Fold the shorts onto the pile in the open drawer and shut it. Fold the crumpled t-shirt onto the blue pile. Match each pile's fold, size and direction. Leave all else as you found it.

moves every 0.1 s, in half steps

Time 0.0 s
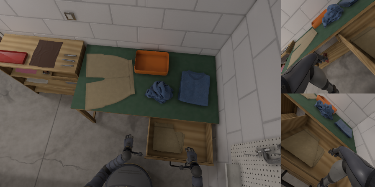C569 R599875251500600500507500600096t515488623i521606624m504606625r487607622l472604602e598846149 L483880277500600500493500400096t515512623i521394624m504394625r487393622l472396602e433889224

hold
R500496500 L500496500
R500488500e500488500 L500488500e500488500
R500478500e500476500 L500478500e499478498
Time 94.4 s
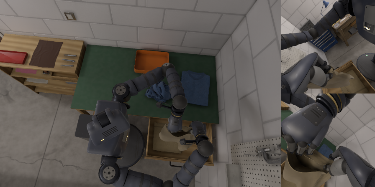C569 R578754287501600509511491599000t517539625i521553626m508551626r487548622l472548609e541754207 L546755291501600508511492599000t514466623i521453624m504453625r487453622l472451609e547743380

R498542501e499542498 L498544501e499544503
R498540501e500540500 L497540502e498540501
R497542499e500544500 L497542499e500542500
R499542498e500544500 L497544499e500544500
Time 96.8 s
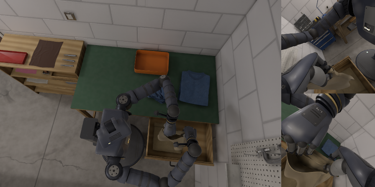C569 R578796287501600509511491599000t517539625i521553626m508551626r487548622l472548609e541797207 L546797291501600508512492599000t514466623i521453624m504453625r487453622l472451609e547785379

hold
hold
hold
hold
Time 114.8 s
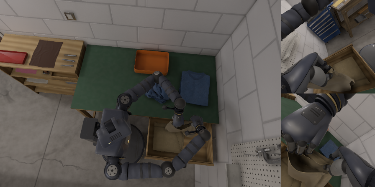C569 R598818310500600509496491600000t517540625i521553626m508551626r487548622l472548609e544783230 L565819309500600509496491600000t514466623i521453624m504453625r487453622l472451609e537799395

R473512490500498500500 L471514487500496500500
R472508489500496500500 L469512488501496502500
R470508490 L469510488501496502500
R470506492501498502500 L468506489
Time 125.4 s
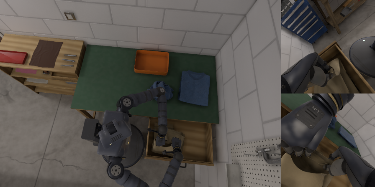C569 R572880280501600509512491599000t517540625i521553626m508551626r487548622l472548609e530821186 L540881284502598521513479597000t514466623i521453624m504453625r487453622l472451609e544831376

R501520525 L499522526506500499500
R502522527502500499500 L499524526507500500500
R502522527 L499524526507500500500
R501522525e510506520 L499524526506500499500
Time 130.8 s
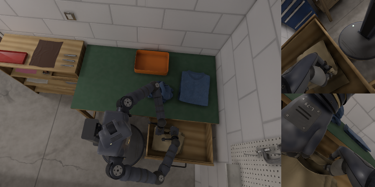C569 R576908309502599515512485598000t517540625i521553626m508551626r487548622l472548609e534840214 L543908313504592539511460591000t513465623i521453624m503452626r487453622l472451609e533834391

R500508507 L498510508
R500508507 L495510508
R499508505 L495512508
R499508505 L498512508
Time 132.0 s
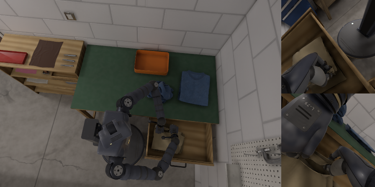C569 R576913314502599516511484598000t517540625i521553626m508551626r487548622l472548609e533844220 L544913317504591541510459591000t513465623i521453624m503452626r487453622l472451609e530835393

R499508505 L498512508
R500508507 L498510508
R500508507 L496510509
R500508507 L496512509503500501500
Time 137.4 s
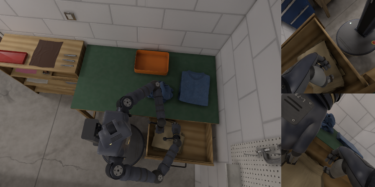C569 R579899316503595532510468594016t515533624i521565625m504563625r487562622l472564609e533843216 L543899316505588548510452587022t515472624i521434625m505435625r487434622l473432609e534831391

R501490478497500499500e499492479 L498488480498500501500
R500492484e500494484 L497490483
R499496491 L498494489
R500498496 L500498496
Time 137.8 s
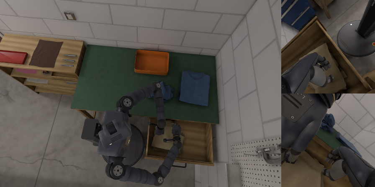C569 R579898313504595531510469595022t515528624i521566625m504566625r487566622l472568609e533842212 L543898313505588547510452587022t515472624i521434625m505435625r487434622l473432609e536832388

hold
hold
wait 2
R501492495 L500490500497498499500
R502480487498500501500 L500478500495496499500
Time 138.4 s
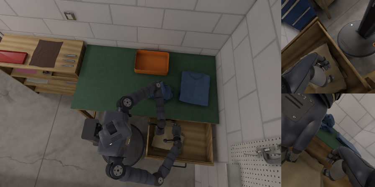C569 R579897312504595531510469595022t515528624i521566625m504566625r487566622l472568609e533841211 L543897313505588547509453588022t515472624i521434625m505435625r487434622l473432609e536831389

R504468479496500500500 L500466500493496500500
R504460472496500500500 L500458500489496502500e494474520
R506454464494500501500 L501448502487494501500
R508450458494500501500 L501444502486492499500
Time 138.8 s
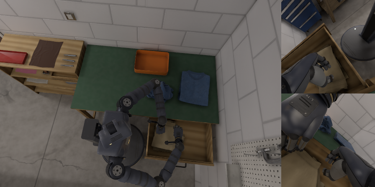C569 R580887305503596527510473596022t515528624i521566625m504566625r487566622l472568609e534835206 L543886313503592538505462592022t515472624i521434625m505435625r487434622l473432609e534826393

R508450455494500501500 L499444503487492501500
R509450453494500501500e502460464 L499444503485492502500
R511452452492500502500e501458467 L501446502484490500500
R510456450492500502500e498464469 L502446503486490499500
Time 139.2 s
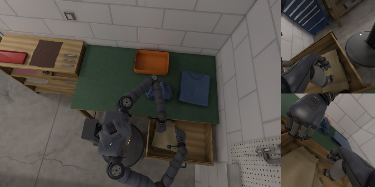C569 R583876294502598522510478597022t515528624i521566625m504566625r487566622l472568609e534826198 L543874313500596527499473596022t515472624i521434625m505435625r487434622l473432609e530821400

R510458447492500502500e495466468 L500448504487490501500
R511460444492500502500 L501452506488490500500
R511462444493500500500 L502454508490490499500
R511464444493500500500 L502454511490490499500
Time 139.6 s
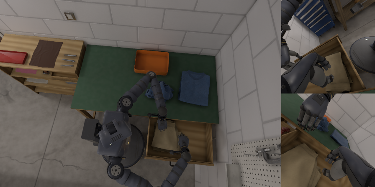C569 R585869283502599517511483598022t515528624i521566625m504566625r487566622l472568609e533820191 L543865314499598520492480598022t515472624i521434625m505435625r487434622l473432609e525817405

R512468442492500502500 L503456512490490499500
R512470442492500502500 L504460514490490499500
R510474447494500501500e492474479 L505466516491490501500
R509480453494500501500 L504472514491492501500
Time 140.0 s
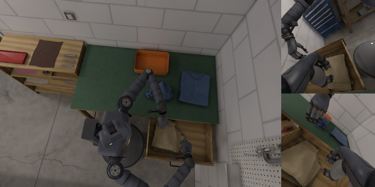C569 R587862269501599511511489599022t515528624i521566625m504566625r487566622l472568609e531815185 L544855317498599511484489598022t515472624i521434625m505435625r487434622l473432609e519813410

R508486463496500500500 L503478510493494500500
R506492475497500499500 L501486506497496499500
R503496489 L499494503
hold
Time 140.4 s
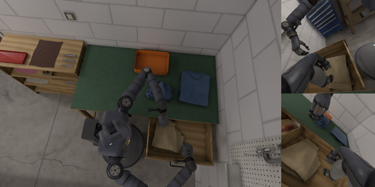C569 R588860264501600509511491599022t515528624i521566625m504566625r487566622l472568609e529813183 L544852318499600509481491598022t515472624i521434625m505435625r487434622l473432609e517812412

hold
R496500489503502501500t500504500i500496500m500497500r500495500l500496500
R489500474506504499500t500505500i500495500m500496500r500494500l500495500
R483504461512504497500i500495500r500494500l500495500
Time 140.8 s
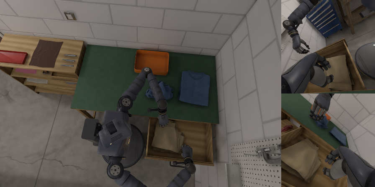C569 R587860261502599512512487598015t515532624i521562625m504563625r487561622l472564609e527814180 L544852318498600509481491598022t515472624i521434625m505435625r487434622l473432609e517812412

R477508451517506497500t500504500i500496500m500496500l501496500
R472512442519508496500t499500500i500499500m500501500
R469514437521508497500t501510497i499494498m500498499e429526440
R465520435524508497500t500502500i500499500m500498500e425526445 L500500500
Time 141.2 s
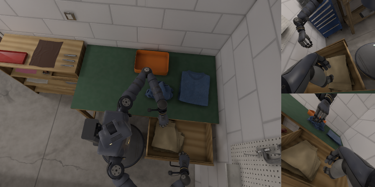C569 R582862250505597525517474595010t515535624i521559625m504562625r487559622l473561609e514819168 L544852318498600509481491598022t515472624i521434625m505435625r487434622l473432609e517812412

R462524437526510496500t501509497i500495498
R460528442526510493500t501517493i500491496m500495498
R459530448526510493500t499497501i500501500m500499500
R456534454526510493500t500501500i500499500m500499500
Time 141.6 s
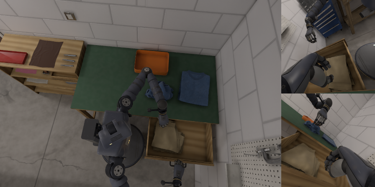C569 R573868238512589543523455586000t515544621i521555623m504557623r487559622l473561609e496826158 L544852318498600509481491598022t515472624i521434625m505435625r487434622l473432609e517812412

R456538461526510493500t500494502i500502501m500502501
R453544465525510492500t501505498i500496499m500499500
R453550468524510493500t500494502i500503501m500501501
R453554472523510491500e431544502
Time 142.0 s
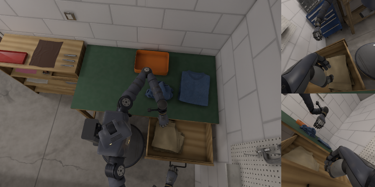C569 R562878229522577560526436572001t516540623i521555624m504558625r487559622l473561609e480833155 L544852318498600509481491598022t515472624i521434625m505435625r487434622l473432609e517812412

R453556477523510491500e431558513
R454560481523510491500i500502501e435564523
R457564484523510491500e441570533
R464568491521508492500e448576545
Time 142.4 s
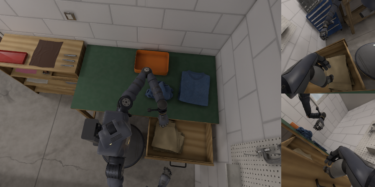C569 R553891225533564570526423558008t515536624i521558625m504559625r487559622l473561609e466847159 L544852318498600509481491598022t515472624i521434625m505435625r487434622l473432609e517812412

R470572497519508493500e459578555
R476572503515506493500e469574561
R482572509510504497500e481568565
R485572514508504498500e487562568
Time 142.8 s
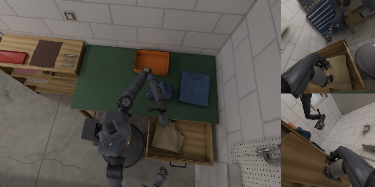C569 R549906226539554574525416548008t515536624i521558626m504559625r487559622l473561609e458863173 L544852318499600509481491598022t515472624i521434625m505435625r487434622l473432609e517812412

R486568520507506496500e494558571
R492552530505504497500e499546564
R498534539503502498500e500534551
R500518535e498524536
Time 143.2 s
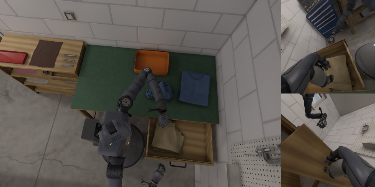C569 R547916233542550576524413544008t515536624i521558625m504559625r487559622l473561609e458873187 L544853318498600509481491598022t515472624i521434625m505435625r487434622l473432609e517812412

R502508527e497514523
R501502513e499506510
hold
hold
hold
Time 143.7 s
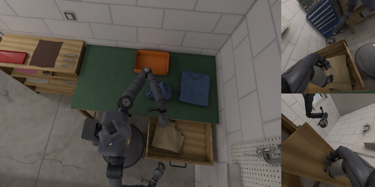C569 R547917236542550575525414544008t515536624i521558625m504559625r487559622l473561609e457875190 L544852318498600509481491598022t515472624i521434625m505435625r487434622l473432609e517812412

R500500504
R501500509
R501500513
R503500517
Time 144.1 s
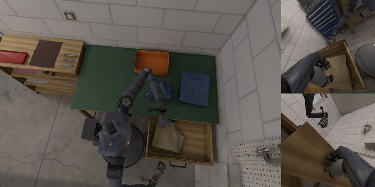C569 R547917238542550575525414544008t515536624i521558625m504559625r487559622l473561609e457876190 L544852318498600509481491598022t515472624i521434625m505435625r487434622l473432609e517812412

R503500521
R502500527
R502502531
R503502533i500505502
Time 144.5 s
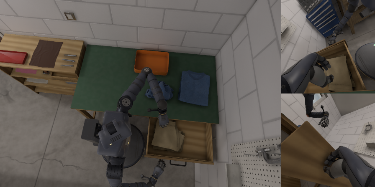C569 R548917243542550575525414544006t515536624i521555624m504559625r487559622l473561609e457877192 L544852318499600509481491598022t515472624i521434625m505435625r487434622l473432609e517812412

R503502533i501506502
R502502531i501507502
R504502530i501507502
R502500531i501507502
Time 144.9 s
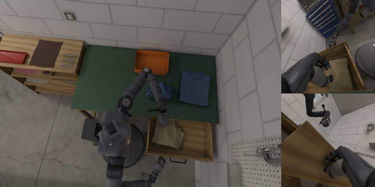C569 R549917248542550575525414544006t515536624i521556625m504559625r487559622l473561609e457878195 L544852318498600509481491598022t515472624i521434625m505435625r487434622l473432609e517812412

R502500531i500507502
R502500531i500508502
R503500533e505504509
R505500532i501509502
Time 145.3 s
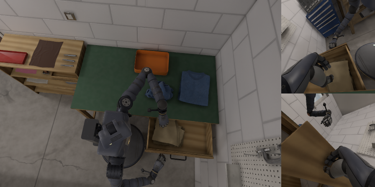C569 R549917253542551575525414544007t515536624i521556624m504559625r487559622l473561609e457879197 L544852318499600509481491598022t515472624i521434625m505435625r487434622l473432609e517812412

R504500530502500499500i501509503
R504500530i501509503
R503500528
R504498526i501509502
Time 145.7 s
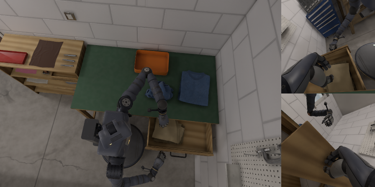C569 R550917259542550576524413544007t515536624i521558625m504559625r487559622l473561609e458880200 L544852318498600509481491598022t515472624i521434625m505435625r487434622l473432609e517812412

R504498519i501509502
R504498514
hold
R501498506i500509502
hold
Ri500509502
R501498506
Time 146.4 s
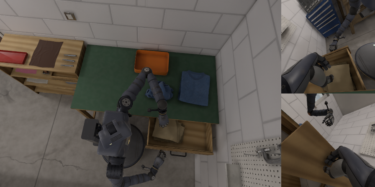C569 R550917261542550576524413544008t515536624i521558625m504559625r487559622l473561609e458881201 L544852318498600509481491598022t515472624i521434625m505435625r487434622l473432609e517812412

R502498511
R502498520
R503498528
R504498535
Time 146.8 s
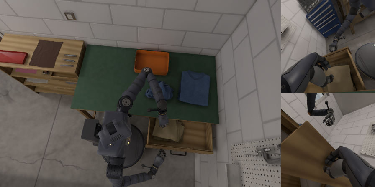C569 R551917264542550576524413544008t515536624i521558625m504559625r487559622l473561609e458881203 L544852318498600509481491598022t515472624i521434625m505435625r487434622l473432609e517812412

R504498542
R506498548e510506517
R507498550
R506498548i501510502
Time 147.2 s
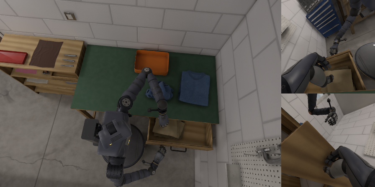C569 R552917272542550576524413544008t515536624i521558625m504559625r487559622l473561609e460882206 L544852318498600509481491598022t515472624i521434625m505435625r487434622l473432609e517812412

R506498548
R506498548
R506498548
R506498548
